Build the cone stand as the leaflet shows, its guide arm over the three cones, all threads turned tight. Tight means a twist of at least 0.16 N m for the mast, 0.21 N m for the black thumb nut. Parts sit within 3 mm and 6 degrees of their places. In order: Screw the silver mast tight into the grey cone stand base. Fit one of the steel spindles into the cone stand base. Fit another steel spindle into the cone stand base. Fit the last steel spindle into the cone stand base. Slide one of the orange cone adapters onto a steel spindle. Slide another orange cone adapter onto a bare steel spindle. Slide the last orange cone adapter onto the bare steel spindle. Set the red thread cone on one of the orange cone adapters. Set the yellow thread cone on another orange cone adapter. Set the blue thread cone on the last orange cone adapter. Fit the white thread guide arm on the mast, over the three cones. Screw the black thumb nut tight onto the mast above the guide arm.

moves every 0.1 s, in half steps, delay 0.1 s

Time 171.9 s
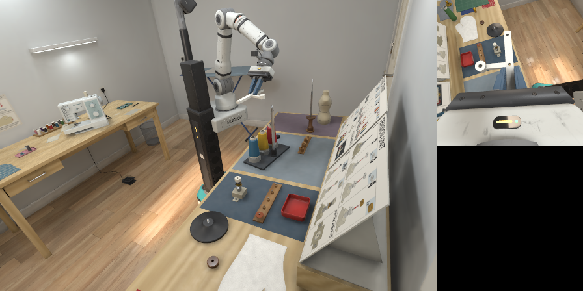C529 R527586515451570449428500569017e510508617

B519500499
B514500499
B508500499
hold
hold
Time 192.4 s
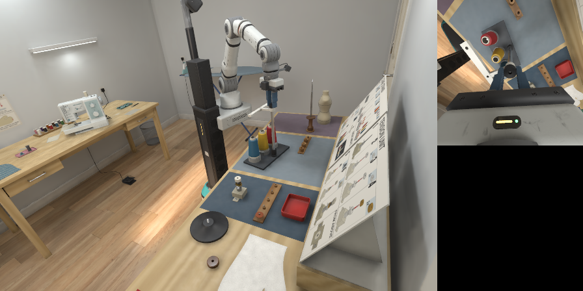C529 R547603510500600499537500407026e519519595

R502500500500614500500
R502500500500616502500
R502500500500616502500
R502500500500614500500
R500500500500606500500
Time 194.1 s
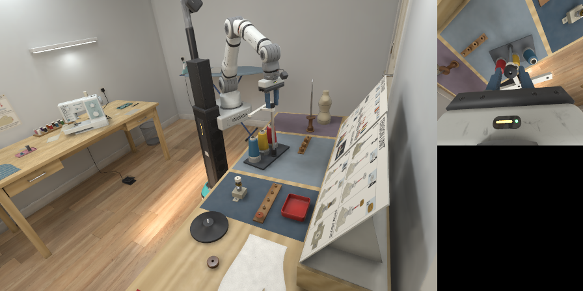C529 R547603510500600500414500448037e519519595

R500500500500412500500
R500498500500388500500
R500498500500384500500
R500500500500382500500
R500500500500382500500
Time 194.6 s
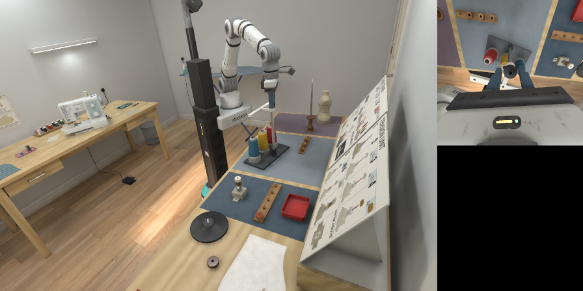C529 R547603510499600499478499403037e519519596

R500500500500382500500
R500500500500382500500
R500500500500382500500
R500500500500382500500
R500498500502382500500
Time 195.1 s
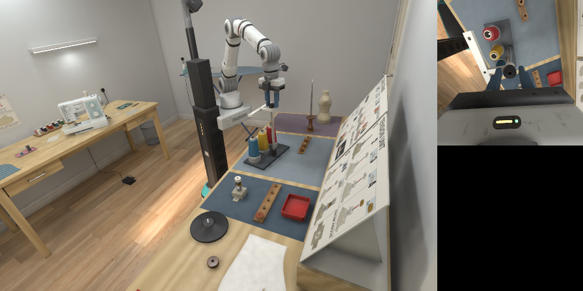C529 R547603510500600499572500431037e519519596

R500500502502382500500
R500500500500382500500
R500500500500382500500
R500498500500382500500
R500500500500382500500
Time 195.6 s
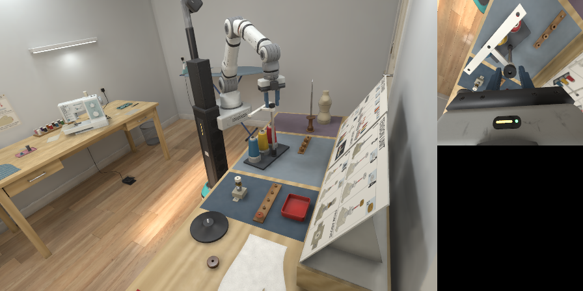C529 R547603510500600499596501527037e519519596

R500500500500382500500
R500500500500382500500
R500500500500382500500
R500500500500382500500
R500498502500382500500
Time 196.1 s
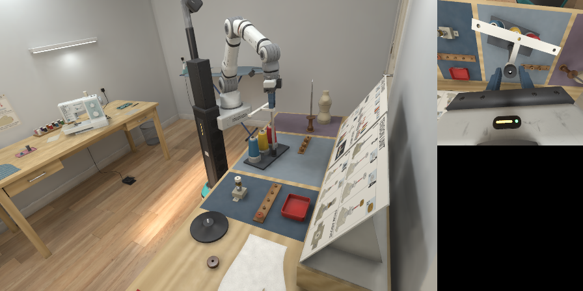C529 R547603510500600499527501596037e519519596

R500498500500382500500
R500500500500382500500
R500500500500382500500
R500500500500382500500
R502500500500382500500
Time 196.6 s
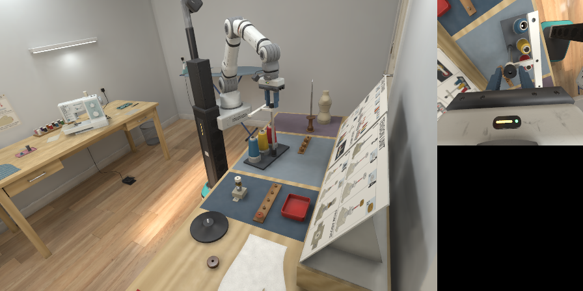C529 R547603510500600500431500572037e519519596

R502500500500382500500
R500500500500390500500
R500500500500428500500
hold
hold
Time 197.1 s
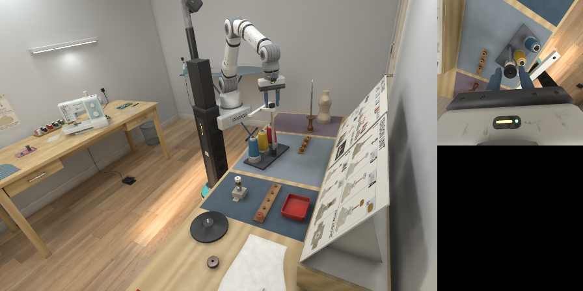C529 R547603510500600500400500498037e519519595

R500500500500500500463
hold
hold
hold
hold
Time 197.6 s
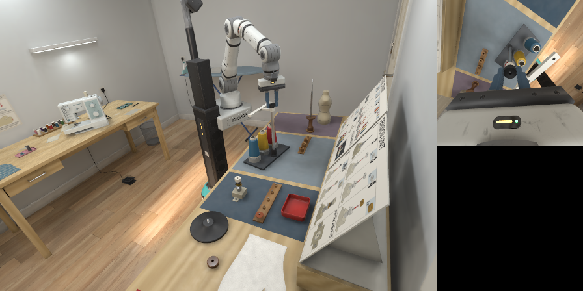C529 R547603510500600500400500497027e519520595

hold
R502498500500508500500
R502498500500546500500
R500498500500588500500
R500498500500614500500
R502498500500618500500
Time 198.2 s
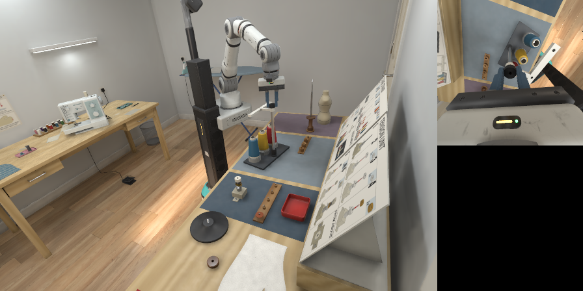C529 R547603510500600500404500527026e519520595

R502498500500618500500
R502498500500618500500
R502498500500618500500
R502500500500618502500
R502498500500618502500
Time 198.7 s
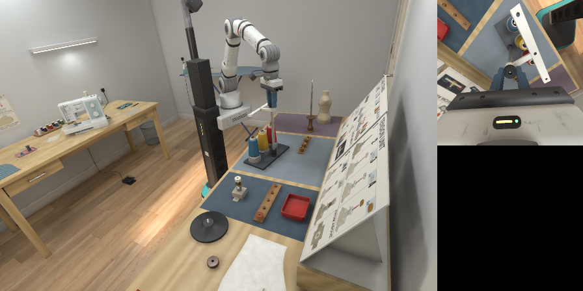C529 R547603510500600500473500596026e519519595

R502498500500618500500
R502498500500618500500
R502498500500618500500
R502500500500618500500
R502500500500618500500
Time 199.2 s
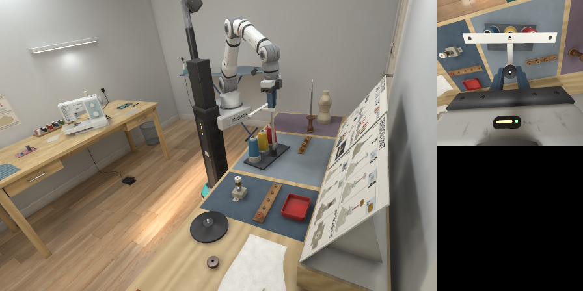C529 R547603510500600499569501573026e519519596

R500498500500618500500
R500498500500618500500
R500498500500618500500
R500498500500618500500
R500498500500620500500
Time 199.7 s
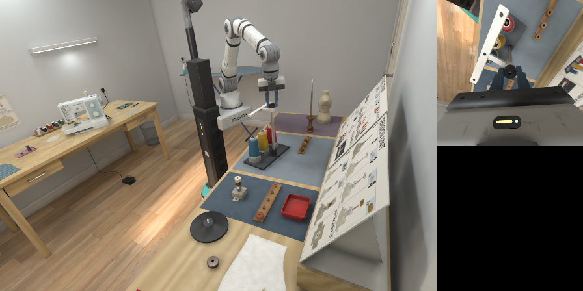C529 R547603510500600499598500478026e519519596

R500498500500620502500
R500498500500618502500
R500498500500618500500
R500498500500618500500
R500498500500618500500
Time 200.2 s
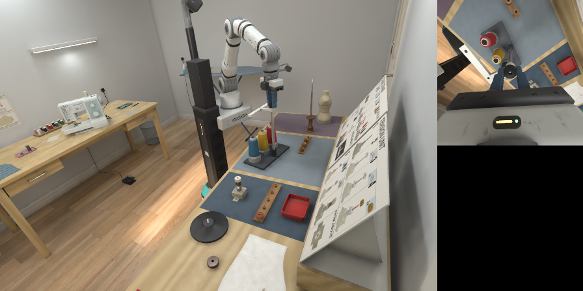C529 R547603510500600499531499405026e519519596

R500498500500618500500
R500498500500618500500
R500498500500618500500
R502498500500610500500
R502498500500572500500
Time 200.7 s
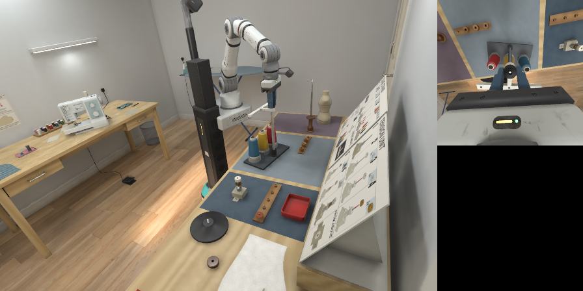C529 R547603510500600499435499424026e519519595

R500498500500530500500
R500498500500506500500
hold
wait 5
R502496500500500500511
hold
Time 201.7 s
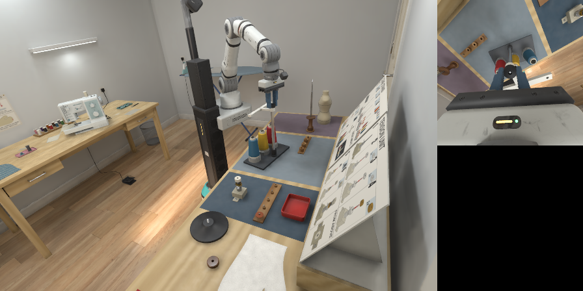C529 R547603510499600499414499449026e519519595

hold
R500498502
hold
hold
R500500500500476500500
R500500500500432500500
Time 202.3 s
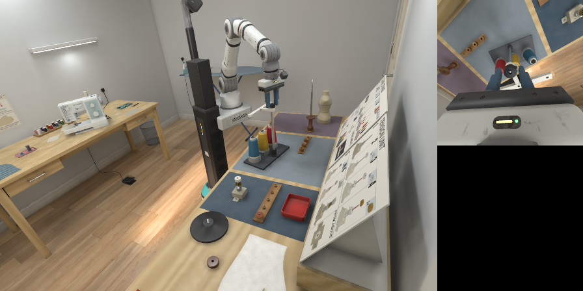C529 R547603510500600499414499449037e519519596

R500500500500396500500
R500500500500384500500
R500500500500382500500
R500500500502382500500
R500500500502382500500
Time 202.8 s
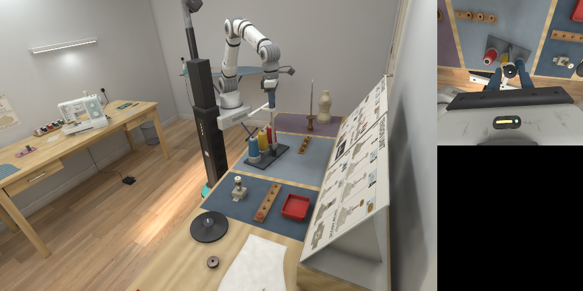C529 R547603510499600499477499403037e519519596

R502500500500382500500
R502500500500382500500
R500498502500382500500
R500498500500382500500
R500500500500382500500
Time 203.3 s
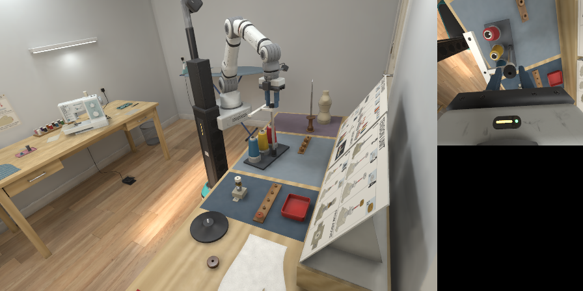C529 R547603510499600499572500431037e519519596

R500500500502382500500
R500500500502382500500
R500500500500382500500
R500500500500382500500
R500498500500382500500
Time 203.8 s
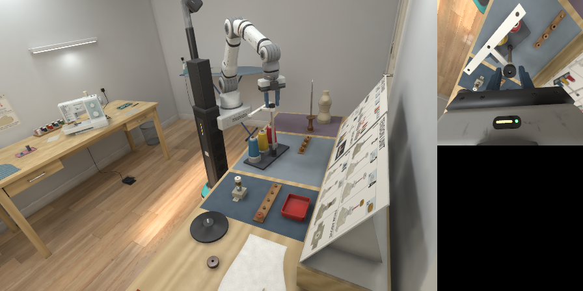C529 R547603510500600499596501526037e519519596

R500500500500382500500
R500500500500382500500
R500500502500382500500
R500500500500382500500
R500500500500382500500
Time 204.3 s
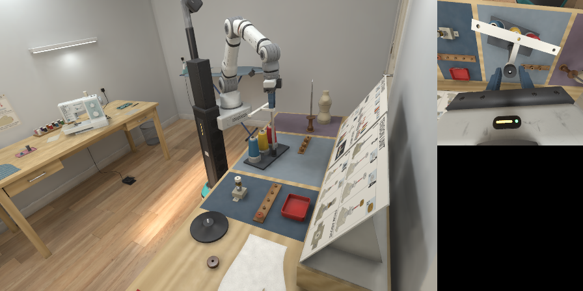C529 R547603510500600499527501596037e519519596

R500498500500382500500
R500498500500382500500
R500500500500382500500
R500500500500382500500
R500500500500382500500
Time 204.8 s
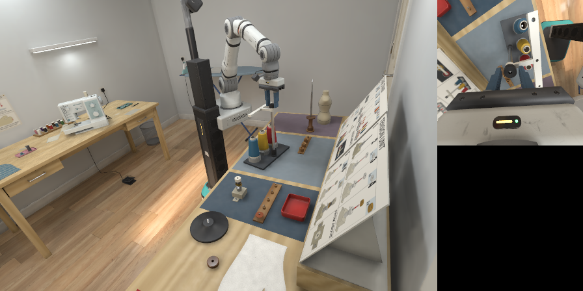C529 R547603510500600499431500573037e519519596

R502500500500380500500
R500500500500406500500
R500500500500450500500
hold
hold
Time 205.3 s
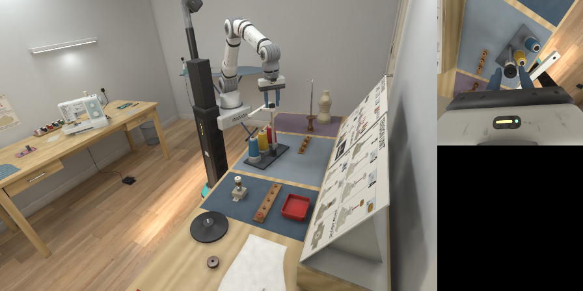C529 R547603510500600500400500497037e519519595

R500498500500500500463
hold
R500500500
hold
hold
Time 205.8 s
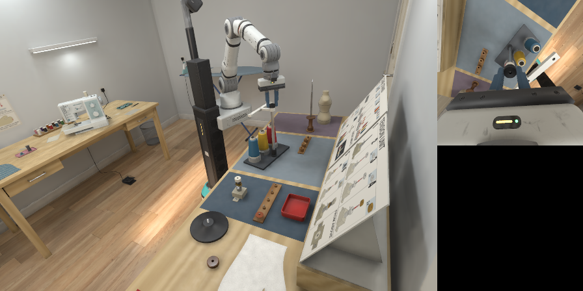C529 R547603510500600500400500496027e519519595

hold
R502500500500526500500
R502500500500570500500
R502500500500604500500
R502500500500616500500
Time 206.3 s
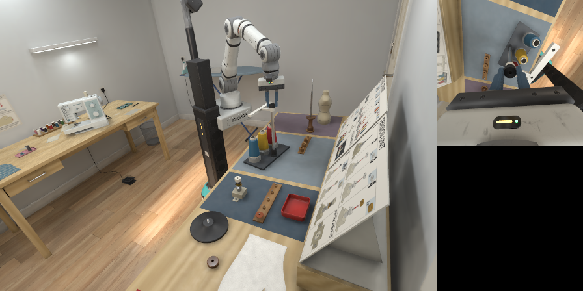C529 R547603510500600500404500527026e519519595

R502500500500618500500
R502500500500618500500
R502500500500618500500
R502500500500618500500
R502500500500618500500
